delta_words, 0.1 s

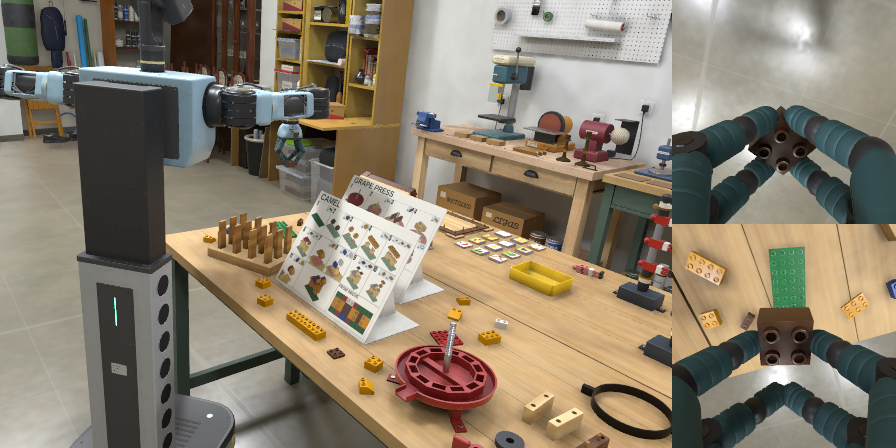R -137 452 1966, 0 100 0, -94 0 -34, 25, tips 19 -19 130, 19 21 131, -19 5 126, -19 -5 126. L -749 502 1892, 1 100 0, -56 0 -83, 3, tips 19 8 131, 19 -11 130, -19 -13 131, -19 11 130. Base. Camera 1501, 2 33 94, 100 -7 0

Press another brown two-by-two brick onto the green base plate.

R left 1 up 1 near 1 tipaway 0 close 15t500524490i500460476m500480487r500520487 L left 1 near 1 tipaway 0 close 3t499487494i504518491m504520491r504481490 B529517521
